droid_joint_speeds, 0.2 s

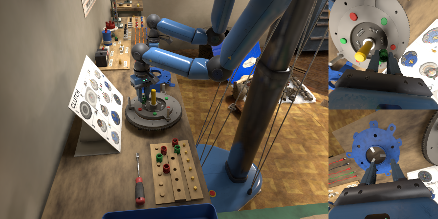R joints 14 -2 108 0 -106 -6, 409 -298 166, 0 0 -100, 14 99 0, 42. L joints -27 15 83 0 -98 -36, 481 16 142, 0 1 -100, 89 45 0, 25. Torso joints 836. Base. Camera 476 855 742, -9 -78 -63, -99 10 1

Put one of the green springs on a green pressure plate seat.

[-0.01, -0.01, 0.01, 0.00, 0.00, 0.01, 0.56, -0.26, 0.40, -0.57, 0.00, 0.18, 0.26, 0.85, 0.000, 0.000, 0.000, 0.00]
